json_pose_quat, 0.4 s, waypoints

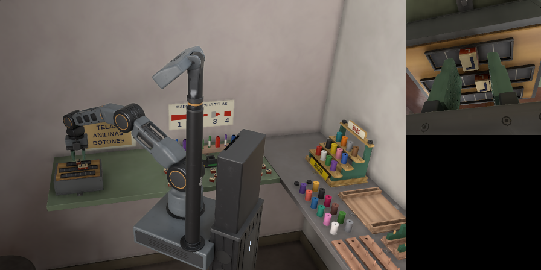R 652 -44 119, -1 1 -100, -76 -65 0, 34. Base. Camera -564 1139 1095, 39 -79 -47, -89 -45 3
{"arm": {"position": [0.652, -0.044, 0.119], "rotation": [0.002, -0.909, 0.416, 0.004], "gripper": 0.034}, "base": [0.000, 0.000, 0.000]}

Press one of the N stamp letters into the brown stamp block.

{"arm": {"position": [0.531, -0.117, 0.124], "rotation": [0.002, -0.909, 0.416, 0.005]}}
